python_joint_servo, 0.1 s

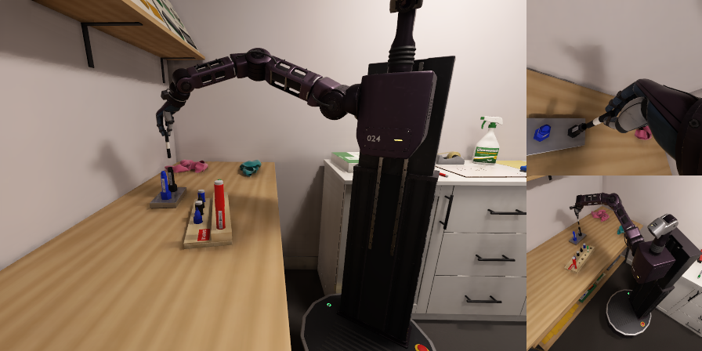R joints -13 119 -23 65 97 -52 65, 350 -700 1050, -1 -1 -100, 13 -99 1, 6, tips 12 29 105, 20 48 106, 5 48 105, -8 34 52, -18 34 47. Torso joints 649. Base. Camera 873 139 1146, -77 -58 -27, -60 80 0
arm.servo_j([-0.235, 2.072, -0.401, 1.133, 1.700, -0.900, 1.139])
arm.gripper.move(0.006)
arm.move_thumb(0.012, 0.029, 0.105)
arm.move_index(0.020, 0.048, 0.106)
arm.move_middle(0.005, 0.048, 0.105)
arm.move_ring(-0.008, 0.034, 0.052)
arm.move_little(-0.018, 0.034, 0.047)
torso.move(0.649)
base.move(0.000, 0.000, 0.000)

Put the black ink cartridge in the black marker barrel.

arm.servo_j([-0.266, 2.057, -0.383, 1.102, 1.694, -0.895, 1.144])
arm.gripper.move(0.000)
arm.move_thumb(0.013, 0.032, 0.104)
arm.move_index(0.019, 0.044, 0.105)
arm.move_middle(0.005, 0.046, 0.105)
arm.move_little(-0.017, 0.034, 0.047)
